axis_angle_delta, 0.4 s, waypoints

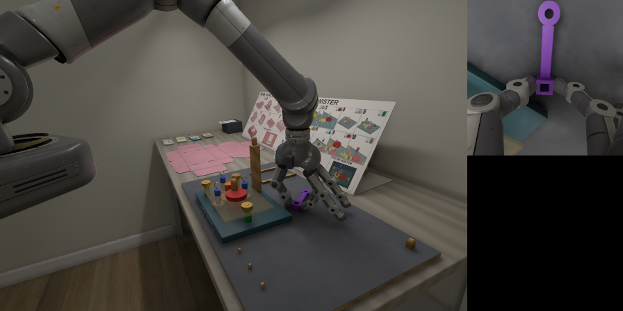R 503 -368 36, 1 0 -100, 1 -100 0, 18, tips 0 -22 175, 30 118 162, 0 19 178, -30 115 165. Base. Camera -63 -547 374, 79 52 -32, 53 -85 -8

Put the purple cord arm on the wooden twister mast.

position: 0.0 0.0 1.9; gripper: 0.3; thumb: 0.0 1.4 -0.5; index: 0.0 -1.2 0.8; middle: 0.0 -2.1 -0.9; ring: 0.0 -0.6 0.4
base: 0.0 0.0 0.0
